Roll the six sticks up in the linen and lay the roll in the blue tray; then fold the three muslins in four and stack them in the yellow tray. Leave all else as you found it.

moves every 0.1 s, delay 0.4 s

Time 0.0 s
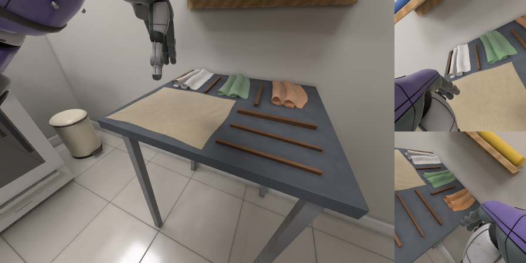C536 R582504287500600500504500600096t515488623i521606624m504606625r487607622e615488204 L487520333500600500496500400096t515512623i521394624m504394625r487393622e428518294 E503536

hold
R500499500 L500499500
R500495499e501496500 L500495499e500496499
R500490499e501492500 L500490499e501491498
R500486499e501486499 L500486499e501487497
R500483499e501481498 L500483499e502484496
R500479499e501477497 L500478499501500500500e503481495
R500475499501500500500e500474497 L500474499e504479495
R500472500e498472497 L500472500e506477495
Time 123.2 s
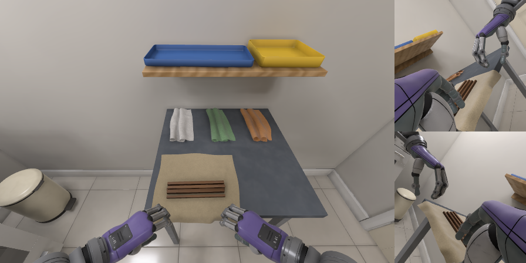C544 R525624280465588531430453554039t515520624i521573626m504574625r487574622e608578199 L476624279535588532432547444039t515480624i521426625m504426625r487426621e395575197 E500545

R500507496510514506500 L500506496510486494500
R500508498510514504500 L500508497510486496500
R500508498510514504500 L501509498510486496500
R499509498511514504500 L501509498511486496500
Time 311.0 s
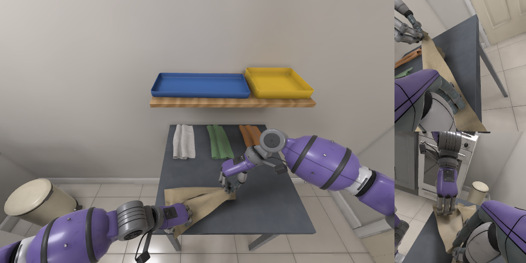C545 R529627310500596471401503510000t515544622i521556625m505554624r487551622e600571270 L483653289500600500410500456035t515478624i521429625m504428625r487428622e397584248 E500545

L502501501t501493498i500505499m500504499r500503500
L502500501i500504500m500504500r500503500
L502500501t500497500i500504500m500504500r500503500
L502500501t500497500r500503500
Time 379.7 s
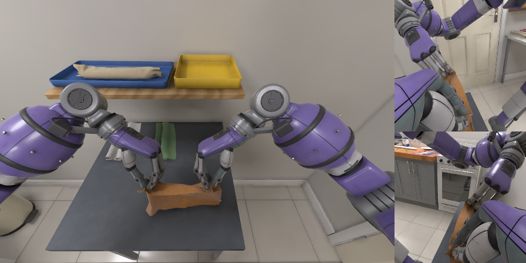C545 R509583292495587451400496503000t515544623i521556625m504554625r487551622e589571276 L470583292504587451400504498000t516458623i521444625m505445625r487448622e398568266 E500545

R496491491495499499500 L496491491495501501500
R498495495 L498495495
R499498499
L500500500
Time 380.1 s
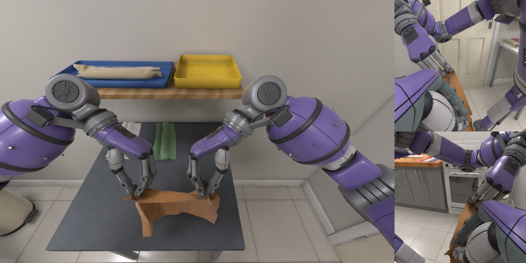C545 R506577285499582443400499501000t515544623i521556625m504554625r487551622e587570279 L467577285501582443400501499000t516458623i521444625m505445625r487448622e396565265 E500545

hold
hold
hold
hold
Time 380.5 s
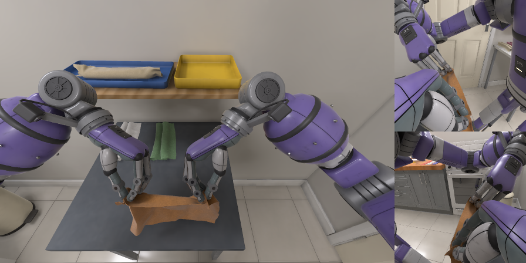C545 R505573282500579438400500500000t515544623i521556625m504554625r487551622e585570280 L466573282500579438400500500000t516458623i521444625m505445625r487448622e395564265 E500545

hold
hold
hold
hold
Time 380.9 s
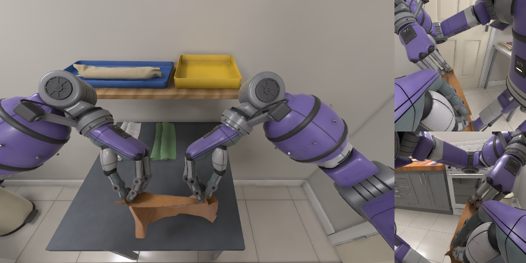C545 R505573282500579438400500500000t515544623i521556625m504554625r487551622e585570280 L466573282500579438400500500000t516458623i521444625m505445625r487448622e395564265 E500545

hold
hold
hold
hold
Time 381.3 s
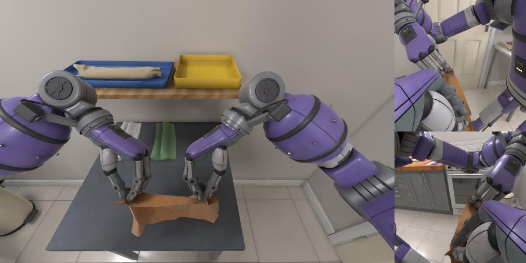C545 R505573282500579438400500500000t515544623i521556625m504554625r487551622e585570280 L466574282500579438400500500000t516458623i521444625m505445625r487448622e395564265 E500545

hold
hold
hold
hold
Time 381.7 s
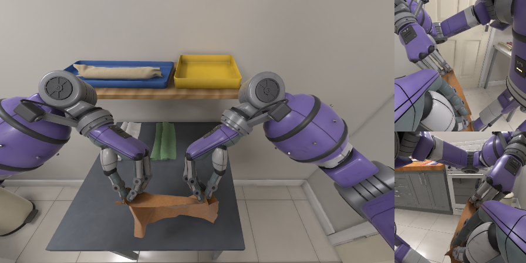C545 R505573282500579438400500500000t515544623i521556625m504554625r487551622e585570280 L466574282500579438400500500000t516458623i521444625m505445625r487448622e395564265 E500545

hold
hold
hold
hold
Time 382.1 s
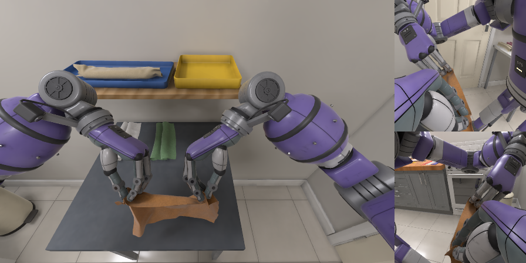C545 R505573282500579438400500500000t515544623i521556625m504554625r487551622e585570280 L466574282500579438400500500000t516458623i521444625m505445625r487448622e395564265 E500545

hold
hold
hold
hold
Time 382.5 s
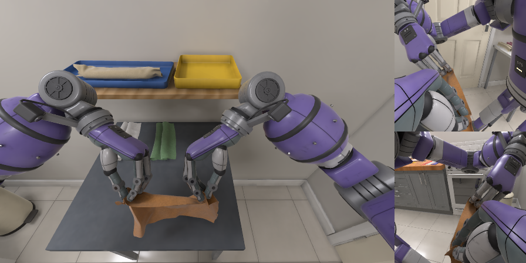C545 R505573282500579438400500500000t515544623i521556625m504554625r487551622e585570280 L466574282500579438400500500000t516458623i521444625m505445625r487448622e395564265 E500545

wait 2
R500501500 L500504501
R499503501 L500508501
R499505502 L500513502
R499506503 L500516503
R499507504 L500518504
R500508504 L501518504
R504508505 L504515505501500500500
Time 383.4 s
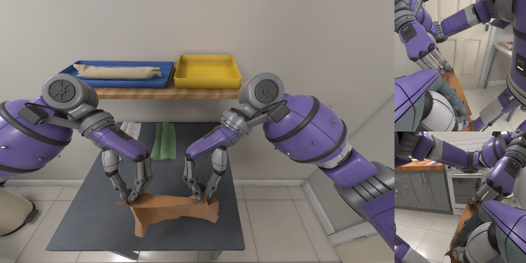C545 R505574282500579438400500500000t515544623i521556625m504554625r487551622e585570280 L466576282500579438400500500000t516458623i521444625m505445625r487448622e395565265 E500545

R508507506501500500500 L508512506
R511507507502500500500 L511509507502500500500
R512508507502500500500 L512508507
R512508507502500500500 L512508507502500500500
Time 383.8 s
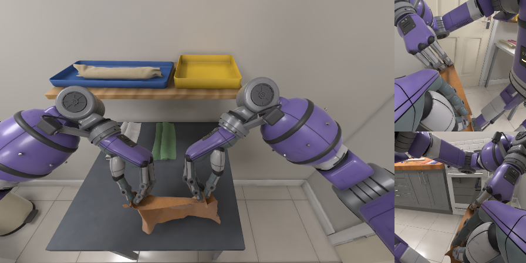C545 R504577284500579438400500500000t515544623i521556625m504554625r487551622e585571280 L466583284500579438400500500000t516458623i521444625m505445625r487448622e396567263 E500545

R512508508502500500500 L512509508503500500500
R510510509503501501500 L510509509504499499500
R509513510505501502500 L508510510505499498500
R507514511506501502500 L506510511506499498500
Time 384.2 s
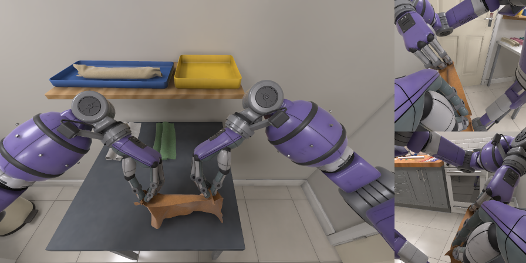C545 R509580287500580440400500500000t515544623i521556625m504554625r487551622e587571278 L471587287500580440400500500000t516458623i521444625m505445625r487448622e399570266 E500545

R507515512507501502500 L505510511507498498500
R506516512507502502500 L504511512507498497500
R506517511507502503500 L504512512507498497500
R505517512508502503500 L503512513508498497500
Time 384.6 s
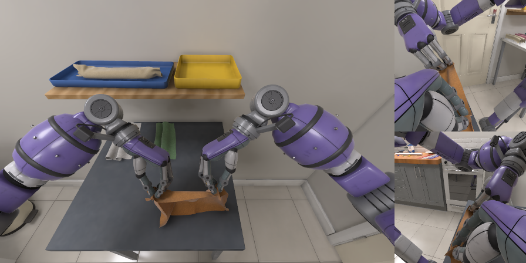C545 R513585291498583444400498501000t515544623i521556625m504554625r487551622e590572275 L475591291502583444400502500000t516458623i521444625m505445625r487448622e403572267 E500545

R504518513508502504500 L502513513508498496500
R502518514508502505500 L500514514508498495500
R501519515508502505500 L499515514508498495500
R501520515509502505500 L499515515509498495500
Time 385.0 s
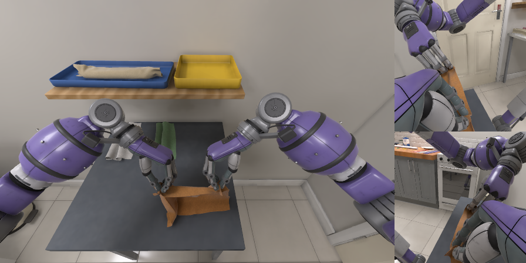C545 R515592296493588453400494503000t515544623i521556625m504554625r487551622e592573272 L477596296506588453400505497000t516458623i521444625m505445625r487448622e404574267 E500545

R501520515508502505500 L499515515509498495500
R500519514508502504500 L498515515508498496500
R499519515508501504500 L498516514508499496500
R499519515508501503500 L498517515508499496500
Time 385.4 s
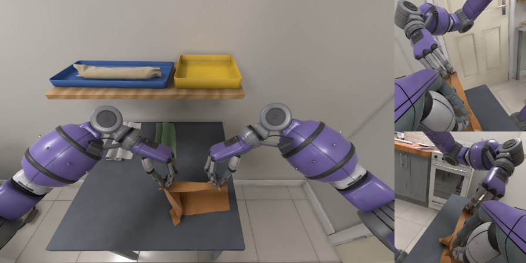C545 R516600303486592464401487505000t515544623i521556625m504554625r487551622e593576268 L477602303514592464401513495000t516458623i521444625m505445625r487448622e404576265 E500545

R499518515508501503500 L498517514507499497500
R500514512506501503500 L498513512506499498500
R500510508504501502500 L499510509505499498500
R500505504503501501500
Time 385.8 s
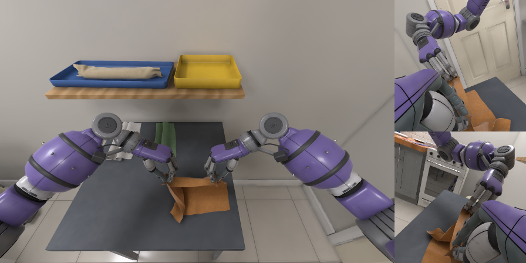C545 R516608309480595475402480505000t515544623i521556625m504554625r487551622e593579265 L477609309520595475402520495000t516458623i521444625m505445625r487448622e404578262 E500545

L500502501
R500500500
hold
hold
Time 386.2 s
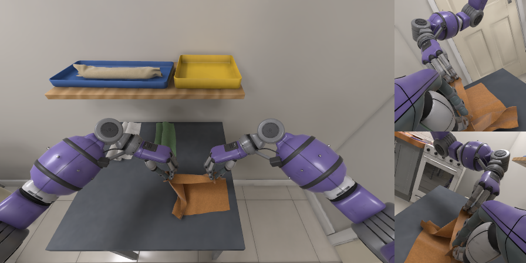C545 R516614314476596482403477505000t515544623i521556625m504554625r487551622e591581264 L476614314524596483403524496000t516458623i521444625m505445625r487448622e406581261 E500545

R499505501501499499500 L500500500
R497511501503499497500 L501501500
R496517501505499494500 L501502501501500500500
R495521501506499492500 L501503501
R494524502507499491500 L501503500
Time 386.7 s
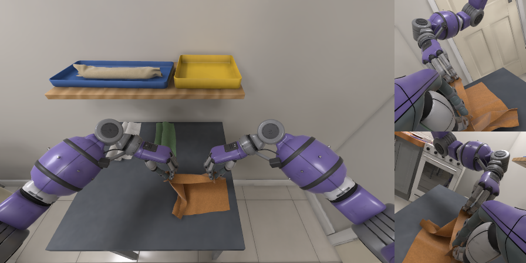C545 R516614314476596484403477505000t515544623i521556625m504554625r487551622e591582264 L476614314524596483403524496000t516458623i521444625m505445625r487448622e406581261 E500545

R495524502507500492500 L501503500501500500500
R496521501506500493500 L501503500
R497518501504500494500e496500502 L502503501501500500500
R497514501503500495500 L502503501501500500500
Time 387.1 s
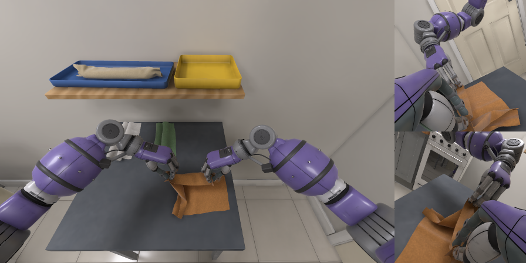C545 R514622315485598490401485502000t515544623i521556625m504554625r487551622e589583264 L477615315524596484403524496000t516458623i521444625m505445625r487448622e406581261 E500545

R498512501503500495500 L501503501
R499510500502500496500 L500503500501500500500
R499507500m500497498 L500502500
R499503500501500499500
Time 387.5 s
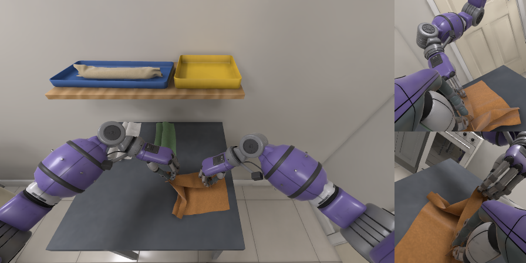C545 R513630316494600497400494501000t515544623i521556625m504554625r487551622e587584265 L477616315524596485403524496000t516458623i521444625m505445625r487448622e407582261 E500545

hold
R500500500
hold
hold
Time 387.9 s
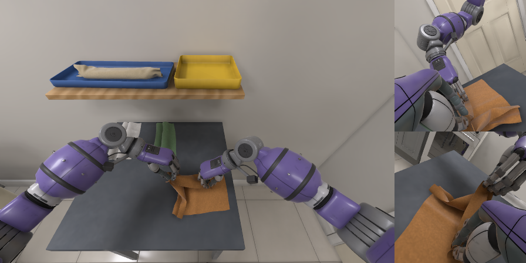C545 R512634316499600499400500501000t515544623i521556625m504554624r487551622e586585265 L478617315524596486403524496000t516458623i521444625m505445625r487448622e407582261 E500545

Rt501507497i499492497m501498499r500501500
R501500500t501498500i500498499m500501500r500505500
Rt500490502i500503500m500505501r500507499
R502500500m500504501r500507500
R502500500t500488502i500508501m500507501r500509500
R502499500t500496500i500503500m500502500r500503500
R502497500t500493500i500506500m500506500r500507500
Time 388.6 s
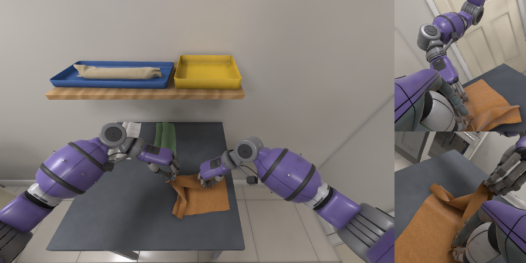C545 R513634316500600500400500501000t515544623i521556625m504555624r487553622e586585265 L478617315524596486403524496000t516458623i521444625m505445625r487448622e407582261 E500545

R502493499t500499500i500501500m500501500r500501500
R501484497t500494500i500506500m500506500r500506500
R498478493t500498500i500502500m500502500r500502500
R491479485502502500500t500495500i500504500m500505500r500505500
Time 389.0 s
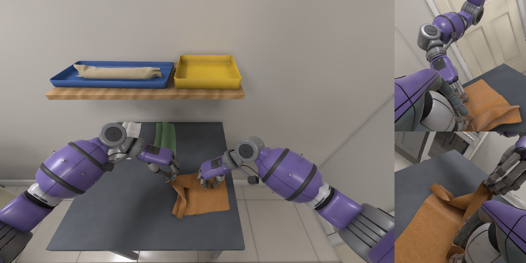C545 R513634316500600500400500501015t515532624i521562625m504561625r487562621e586585265 L478617315524596486403524496000t516458623i521444625m505445625r487448622e407582261 E500545

R485485476503505500500
R479491467504507500500i500502500
R475496464505508501500 L501500500
R470500467505508501500
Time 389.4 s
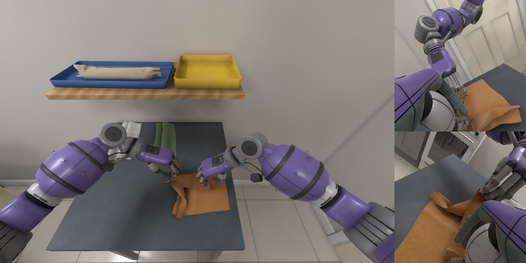C545 R513628315500600500400500501024t515527625i521567625m504566625r487567621e588583265 L478617315524596486403524496000t516458623i521444625m505445625r487448622e407582261 E500545

R468504473505508501500
R467508478505507501500
R469509483504507501500
R474507487503506501500
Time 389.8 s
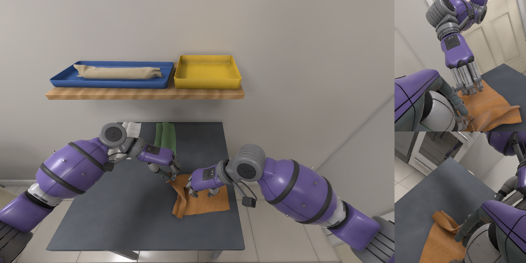C545 R504624301500600507401499511030t515524625i521569625m504569625r487570621e590586259 L478618315524596486403524496000t516458623i521444625m505445625r487448622e407582261 E500545

R481506490503504501500
R490503495
hold
R500500500
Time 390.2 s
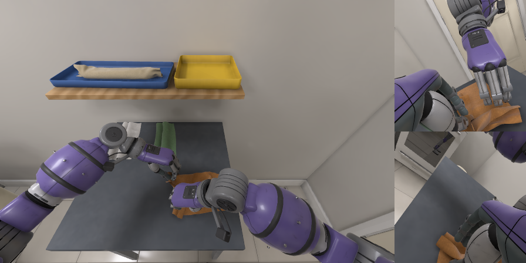C545 R491627293500599513402497522030t515524625i521569625m504569625r487570621e581594254 L478618315524596486403524496000t516458623i521444625m505445625r487448622e407582261 E500545

hold
hold
hold
hold
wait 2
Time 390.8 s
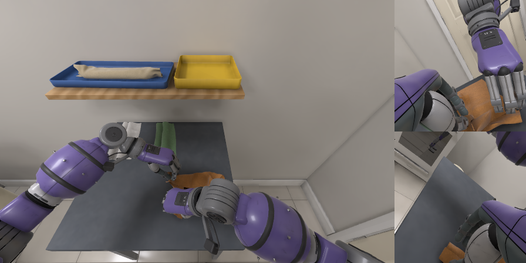C545 R487628291500599515403496524030t515524625i521569625m504569625r487570621e577597251 L478618315524596486403524496000t516458623i521444625m505445625r487448622e407582261 E500545

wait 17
R500503500
R500507500
R500511500
R499513500
R499512500
R499509499
R500504500
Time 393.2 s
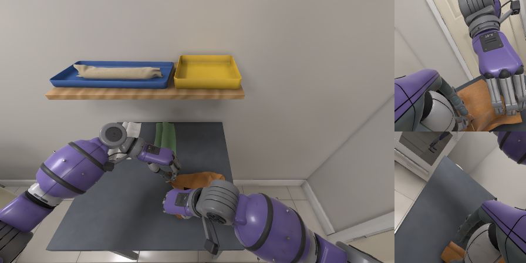C545 R487629291500599515403496524030t515524625i521569625m504569625r487570621e577597251 L478618315524596486403524496000t516458623i521444625m505445625r487448622e407582261 E500545

R500502500
hold
hold
hold
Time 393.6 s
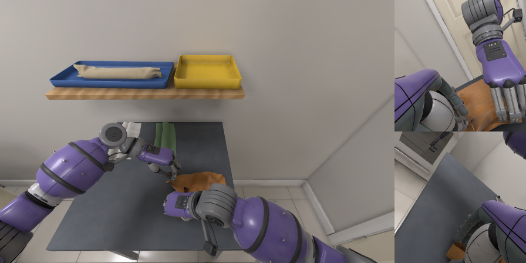C545 R487634291500599515403496524030t515524625i521569625m504569625r487570621e577598249 L478617315524596486403524496000t516458623i521444625m505445625r487448622e407582261 E500545

hold
Rt500503500i500499500r500496500
Rt501507498i500497499m500498499r500493500
Rt500505500i500496500m500496500r500497500
Rt500502500i500499500m500499500r500497500
Rt500505499i500498500m500499500
Rt500499500i499500500r500499500
